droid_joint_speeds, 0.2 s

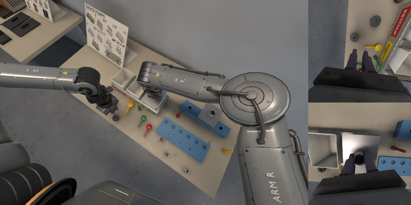R joints 101 -15 -121 74 -60 9 2, 494 111 159, 17 0 -98, -2 -100 0, 31. L joints 105 62 -127 131 -68 -10 49, 331 300 147, 0 1 -100, 97 -26 0, 20. Torso joints 426. Base. Head 19 69. Camera 213 18 783, 34 12 -93, 32 -95 0

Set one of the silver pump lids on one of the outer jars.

[-0.08, -0.02, -0.05, -0.05, 0.04, -0.04, -0.02, 0.77, 0.00, 0.00, 0.00, 0.00, 0.00, 0.00, 0.00, 0.79, 0.000, 0.000, 0.000, 0.00, 0.00, 0.00]
